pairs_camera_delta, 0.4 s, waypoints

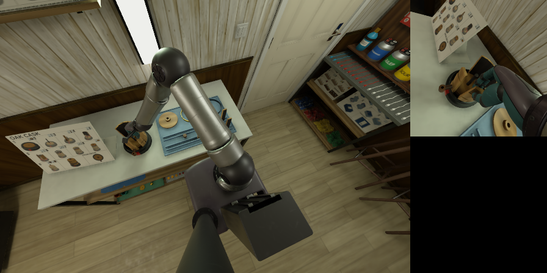R -413 -3 819, -11 49 86, -86 -48 16, 7, tips 16 34 124, 24 55 126, 6 57 126, -10 43 56, -22 42 52. Base. Camera 918, 0 -43 -90

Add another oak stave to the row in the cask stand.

position x=-11 y=+0 z=+12 rotation rx=-1.3 ry=+2.8 rz=-2.4 grip=-7 thumb thumb_x=+2 thumb_y=+10 thumb_z=-3 index index_x=-2 index_y=-6 index_z=-2 middle middle_x=-1 middle_y=-4 middle_z=-2 ring ring_x=+0 ring_y=-1 ring_z=+0 little little_x=+0 little_y=+0 little_z=+0 | base forward=+0 left=+0 turn_left=+0.0
